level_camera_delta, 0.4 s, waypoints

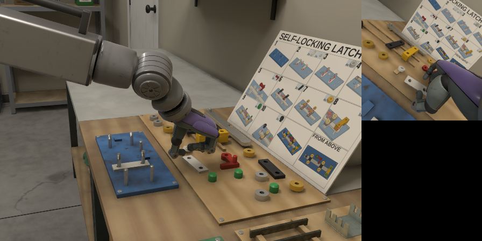R 35 349 714, -6 99 13, 89 0 46, 16, tips 17 23 104, 17 72 105, 7 36 86, -9 31 78, -18 32 70. Base. Camera 376, 1 35 94, 100 -3 0

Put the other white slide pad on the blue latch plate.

R506531507500500500501t500500500i500500500m500500500r500500500l500500500 B500500500
